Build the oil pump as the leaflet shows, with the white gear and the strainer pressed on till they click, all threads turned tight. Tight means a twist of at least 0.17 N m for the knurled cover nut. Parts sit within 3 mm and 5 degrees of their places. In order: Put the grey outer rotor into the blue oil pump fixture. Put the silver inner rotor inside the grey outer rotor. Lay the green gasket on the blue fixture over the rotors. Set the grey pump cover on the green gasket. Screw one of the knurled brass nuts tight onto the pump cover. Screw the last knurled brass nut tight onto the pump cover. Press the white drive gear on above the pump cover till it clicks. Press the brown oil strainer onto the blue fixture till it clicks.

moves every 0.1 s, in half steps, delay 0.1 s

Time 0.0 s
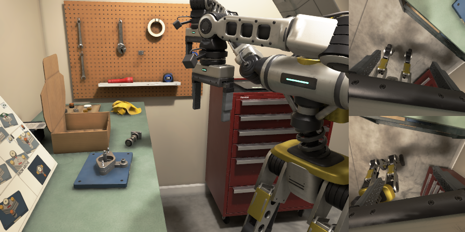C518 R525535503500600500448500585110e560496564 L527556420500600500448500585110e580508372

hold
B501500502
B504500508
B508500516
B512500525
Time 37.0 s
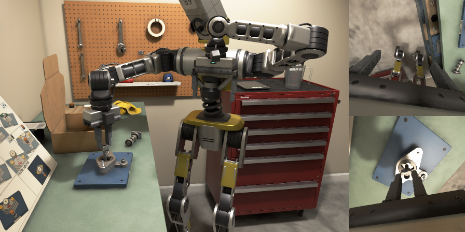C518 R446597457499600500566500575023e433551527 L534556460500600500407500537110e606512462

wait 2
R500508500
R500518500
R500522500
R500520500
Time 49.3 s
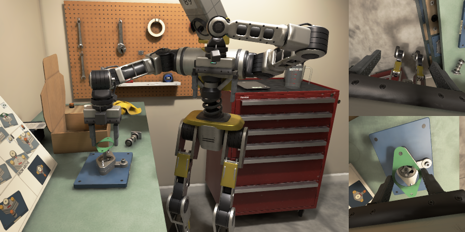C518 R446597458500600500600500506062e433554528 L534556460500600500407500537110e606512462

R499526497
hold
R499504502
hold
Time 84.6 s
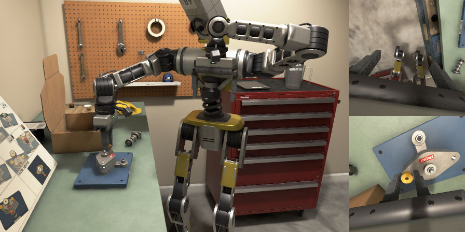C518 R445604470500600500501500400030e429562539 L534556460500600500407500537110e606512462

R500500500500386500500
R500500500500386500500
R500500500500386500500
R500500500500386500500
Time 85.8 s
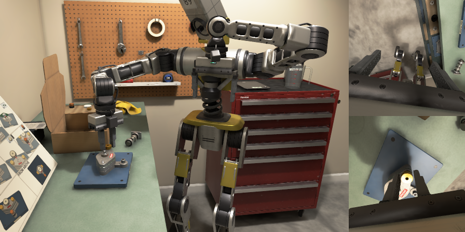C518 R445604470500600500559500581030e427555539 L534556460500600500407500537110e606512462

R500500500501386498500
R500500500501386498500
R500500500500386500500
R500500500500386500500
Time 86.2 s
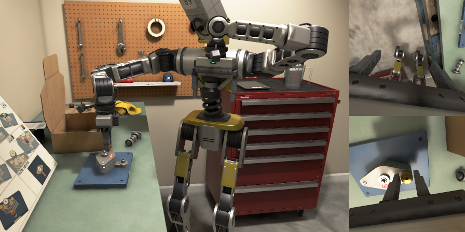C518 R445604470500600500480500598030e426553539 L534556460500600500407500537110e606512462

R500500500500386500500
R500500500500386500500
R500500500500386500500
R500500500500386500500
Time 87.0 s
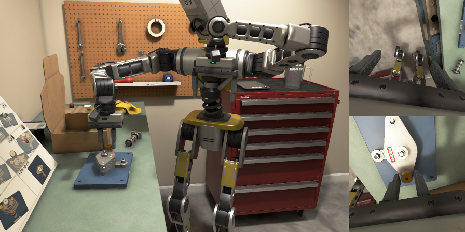C518 R445604470500600500400500492030e426551539 L534556460500600500407500537110e606512462

hold
R500500500500500500489
hold
hold
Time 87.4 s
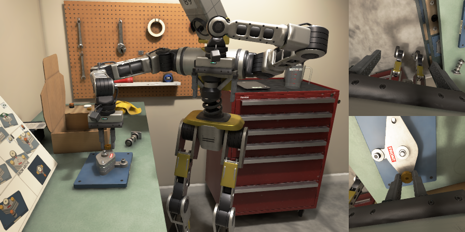C518 R445604470500600500400500491023e426551539 L534556460500600500407500537110e606512462

hold
R500500500500508500493
R500500500500546500504
R500500500500588500500
R500500500500610500500
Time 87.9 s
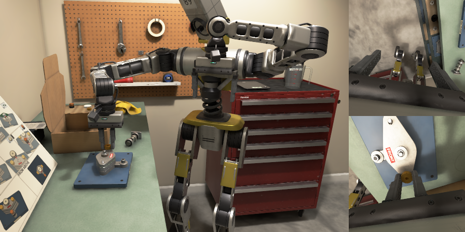C518 R445604470500600500400500504023e426551539 L534556460500600500407500537110e606512462

R500500500500614500500
R500500500500614500500
R500500500500614500500
R500500500500614500500
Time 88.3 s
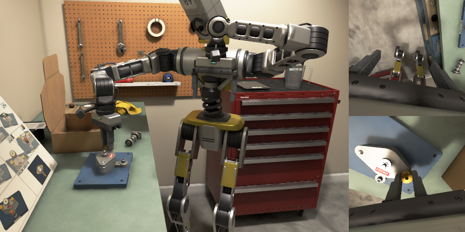C518 R445604470500600500435500576023e426553539 L534556460500600500407500537110e606512462

R500500500500614500500
R500500500500614500500
R500500500500614500500
R500500500500616500500
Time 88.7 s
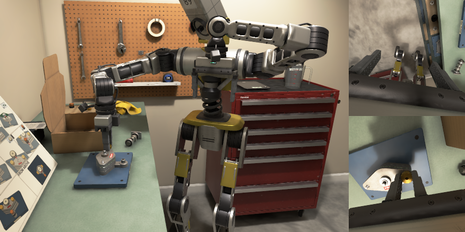C518 R445604470500600500512500599023e426554539 L534556460500600500407500537110e606512462

R500500500500616500500
R500500500500614500500
R500500500500614500500
R500500500500614500500
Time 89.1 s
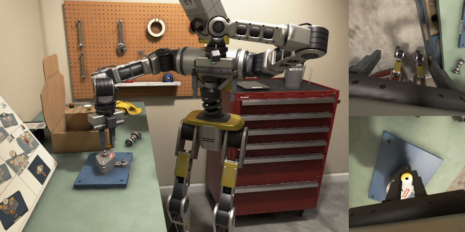C518 R445604469500600500582500557023e427556539 L534556460500600500407500537110e606512462

R500500500500614500500
R500500500500614500500
R500500500500614500500
R500500500500614500500
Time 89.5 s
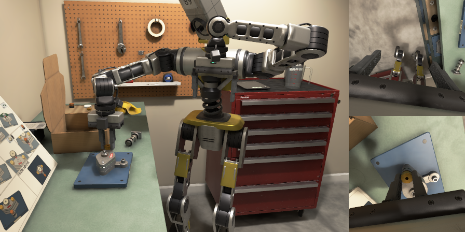C518 R445604469500600500597500477023e427558539 L534556460500600500407500537110e606512462

R500500500500614500500
R500500500500614500500
R500500500500614500500
R500500500500614500500
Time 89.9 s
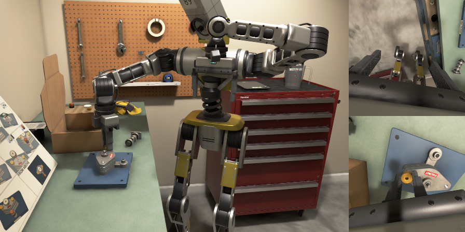C518 R445604469500600500549500413023e428560539 L534556460500600500407500537110e606512462

R500500500500614500500
R500500500500614500500
R500500500500614500500
R500500500500616500500
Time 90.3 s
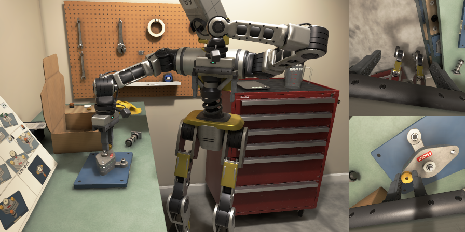C518 R445604470500600500468500405023e429563539 L534556460500600500407500537110e606512462

R500500500500608500500
R500500500500568500500
hold
R500500500500504500500
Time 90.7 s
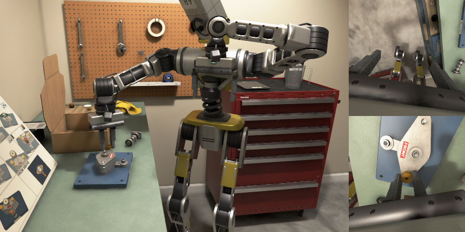C518 R445604470500600500414500449023e431565538 L534556460500600500407500537110e606512462

hold
hold
R500500500500500500510
R500500500500500500507
hold
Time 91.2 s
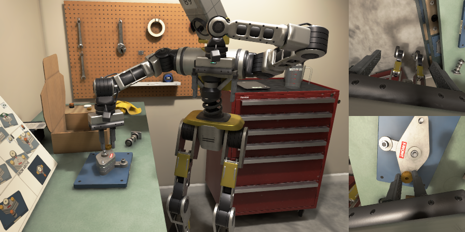C518 R445604470500600500413500450032e431565538 L534556460500600500407500537110e606512462

hold
R500500500500492500500
R500500500500454500500
R500500500500412500500
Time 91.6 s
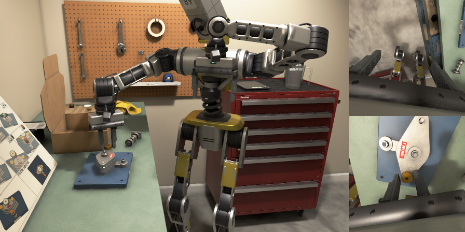C518 R445604470500600500414500449030e431565538 L534556460500600500407500537110e606512462

R500500500500390500500
R500500500500386500500
R500500500500386500500
R500500500500386500500
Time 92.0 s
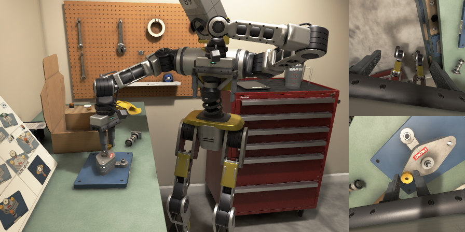C518 R445604469500600500470500405030e429563539 L534556460500600500407500537110e606512462

R500500500500386500500
R500500500500386500500
R500500500500386500500
R500498500500386500500
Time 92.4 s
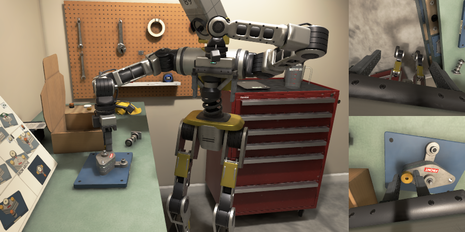C518 R445604470500600500550500414030e428560539 L534556460500600500407500537110e606512462

R500500500500386500500
R500500500500386500500
R498500499500386500500
R500500500500386500500
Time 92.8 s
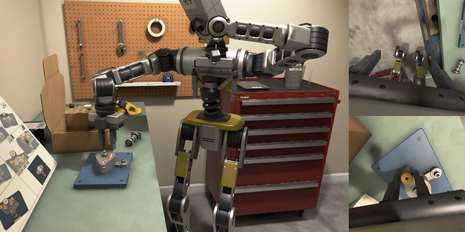C518 R445604470500600500598500479030e427558539 L534556460500600500407500537110e606512462

R499500502500386500500
R500500500500386500500
R500500500500386500500
R500500500501386498500
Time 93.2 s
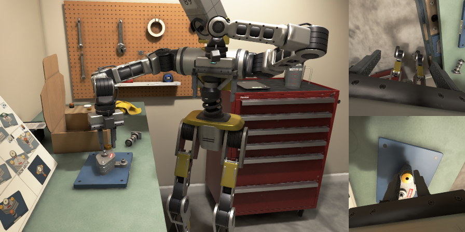C518 R445604470500600500581500559030e427556539 L534556460500600500407500537110e606512462

R500500500500386500500
R500500500500386500500
R500500500500386500500
R500500500500386500500
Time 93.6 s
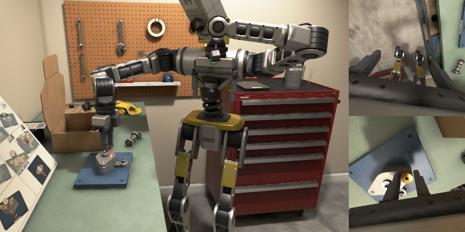C518 R445604470500600500511500599030e426554539 L534556460500600500407500537110e606512462

R500500500500386500500
R500500500500386500500
R500500500500386500500
R500500500500386500500
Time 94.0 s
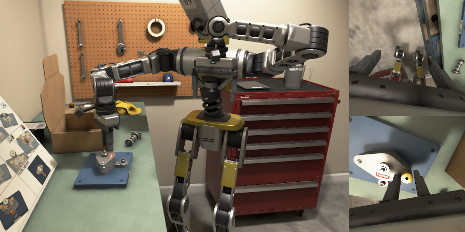C518 R445604470500600500434500575030e426552539 L534556460500600500407500537110e606512462

R500500500500386500500
R500500500500392500500
R500500500500432500500
R500500500500474500500
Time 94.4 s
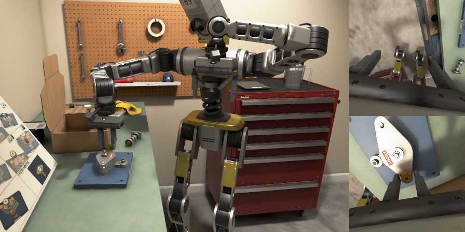C518 R445604470500600500400500502030e426551539 L534556460500600500407500537110e606512462

hold
hold
R500500500500502500489
hold
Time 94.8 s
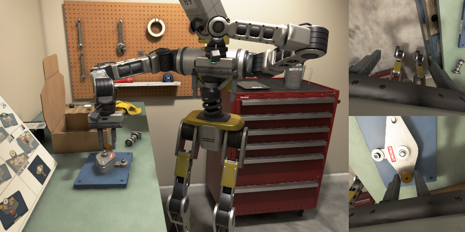C518 R445604470500600500400500491030e426551539 L534556460500600500407500537110e606512462

hold
hold
R500500500500508500493
R500500500502546501504
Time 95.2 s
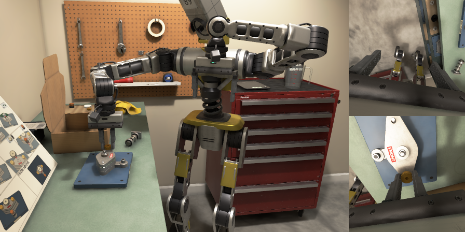C518 R445604470500600500400500492023e426551539 L534556460500600500407500537110e606512462

R500500500502588501500
R500500500500610500500
R500500500499614502500
R500500500500614500500
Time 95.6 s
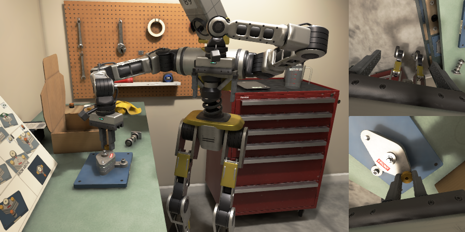C518 R445604470500600500415500552023e426552539 L534556460500600500407500537110e606512462

R500500500500614500500
R500500500500614500500
R500500500500614500500
R500500500500614500500
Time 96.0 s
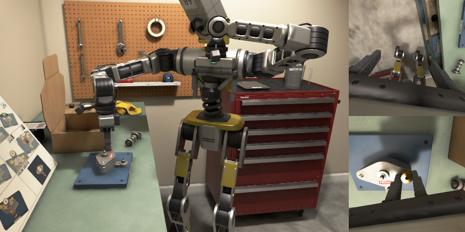C518 R445604470500600500482500598023e426553539 L534556460500600500407500537110e606512462

R500500500500614500500
R500500500500614500500
R500500500500614500500
R500500500500614500500
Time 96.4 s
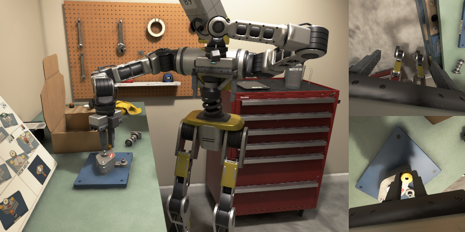C518 R445605469500600500560500580023e427555539 L534556460500600500407500537110e606512462

R500500500500614500500
R500500500500614500500
R500500500500614500500
R500500500500614500500
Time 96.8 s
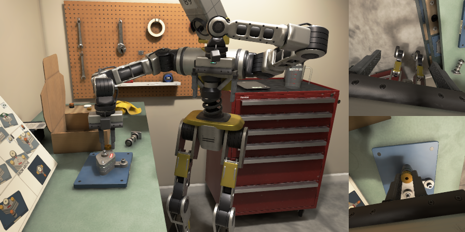C518 R445605469500600500600500509023e427557539 L534556460500600500407500537110e606512462

R500500500500614500500
R500500500500614500500
R500500500500616500500
R500500500500616500500
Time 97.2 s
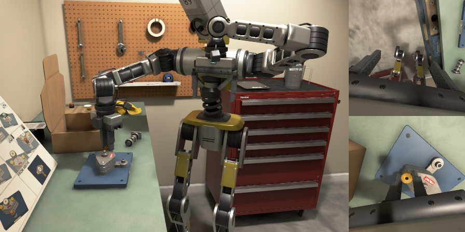C518 R445605469500600500573500432023e428559539 L534556460500600500407500537110e606512462

R500500500500614500500
R500500500500614500500
R500500500500614500500
R500500500500614500500
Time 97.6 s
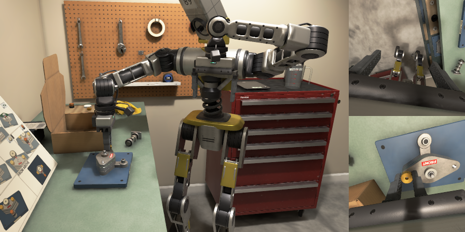C518 R445605470500600500498500400023e429562539 L534556460500600500407500537110e606512462

R500500500500614500500
R500500500500614500500
R500500500500606500500
R500500500500568500500
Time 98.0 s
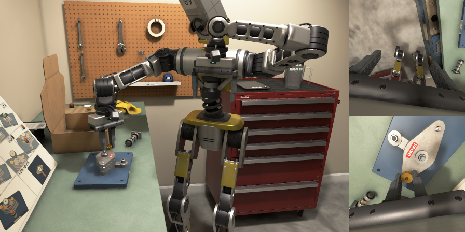C518 R445605470500600500425500434023e430564538 L534556460500600500407500537110e606512462

R500500500500526500500
hold
hold
R500500500500500500510
R500500500500500500507
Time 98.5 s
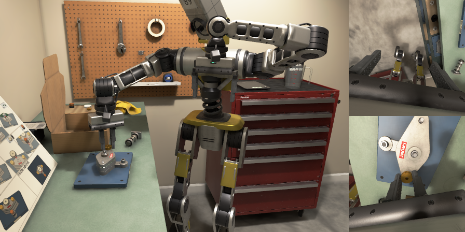C518 R445605470500600500413500450023e431565538 L534556460500600500407500537110e606512462

hold
hold
R500500500500492500500
R500500500500454500500
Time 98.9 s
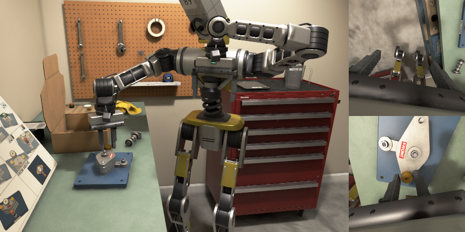C518 R445605470500600500413500450030e431565538 L534556460500600500407500537110e606512462

R500500500500412500500
R500500500500390500500
R500500500500386500500
R500500500500386500500
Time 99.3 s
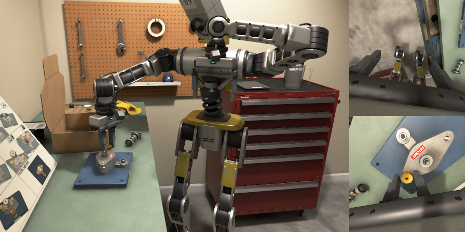C518 R445605470500600500460500408030e430563539 L534556460500600500407500537110e606512462

R500500500500386500500
R500500500500386500500
R500498500500386500500
R500500500501386498500
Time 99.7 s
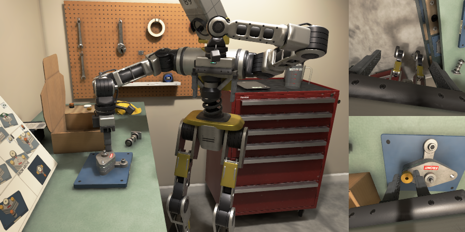C518 R445605470500600500541500409030e428561539 L534556460500600500407500537110e606512462

R500500500500386500500
R500500500500386500500
R500500500500386500500
R498500499500386500500
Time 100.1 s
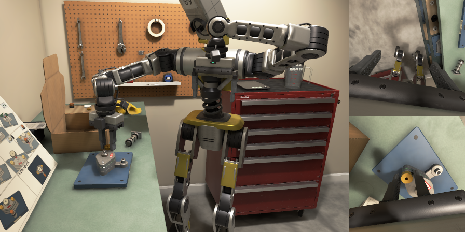C518 R445605470500600500595500469030e428558539 L534556460500600500407500537110e606512462

R500500500500386500500
R500500500501386498500
R500500500501386498500
R500500500500386500500
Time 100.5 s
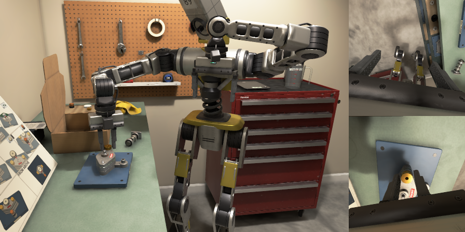C518 R445605469500600500587500550030e427556539 L534556460500600500407500537110e606512462

R500500500500386500500
R500500500500386500500
R500500500500386500500
R500500500500386500500
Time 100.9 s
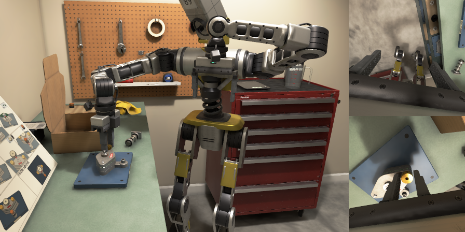C518 R445605469500600500521500598030e427554539 L534556460500600500407500537110e606512462

R500500500501386498500
R500498500501386498500
R500500500500386500500
R500500500500386500500
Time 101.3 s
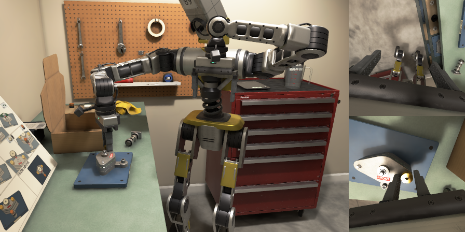C518 R445604469500600500442500581030e426553539 L534556460500600500407500537110e606512462

R500500500500386500500
R500500500500386500500
R500500500500392500500
R500500500500432500500
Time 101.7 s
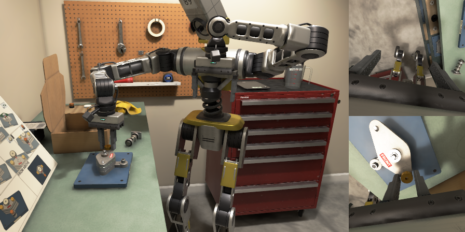C518 R445605470500600500401500512030e426551539 L534556460500600500407500537110e606512462

R500500500500474500500
hold
hold
R500500500500502500482
